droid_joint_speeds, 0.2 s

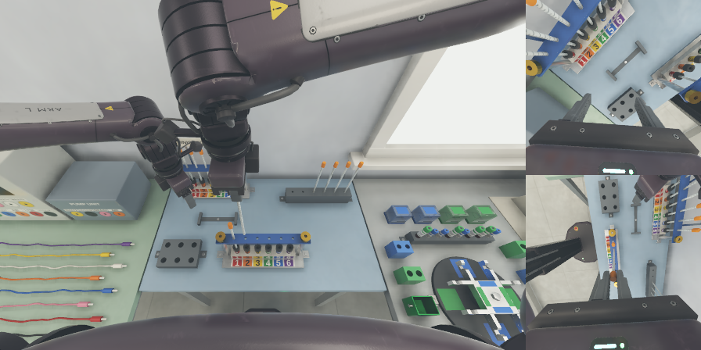R joints 134 6 -103 108 -67 39 105, 356 52 1242, 0 -1 -100, 100 0 0, 11. L joints 110 44 -127 103 -64 9 -83, 476 240 1041, 0 0 -100, -75 -66 0, 80. Torso joints 880. Base. Head 0 52. Camera 132 2 1584, 61 0 -79, 0 -100 0

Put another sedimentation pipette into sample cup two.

[-0.09, 0.01, -0.02, 0.08, 0.04, -0.12, 0.05, 0.92, 0.00, 0.00, 0.00, 0.00, 0.00, 0.00, 0.00, 0.27, 0.000, 0.000, 0.000, 0.00, 0.00, 0.00]
